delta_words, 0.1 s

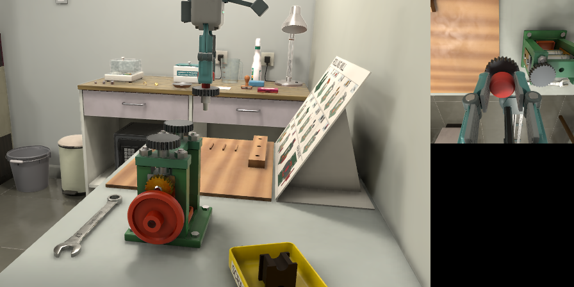R -13 85 755, 0 100 0, -11 0 -99, 31. Base. Camera 336, 1 28 96, 100 -3 0

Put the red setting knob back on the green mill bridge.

R left 26 up 13 near 63 ccw 1 close 31
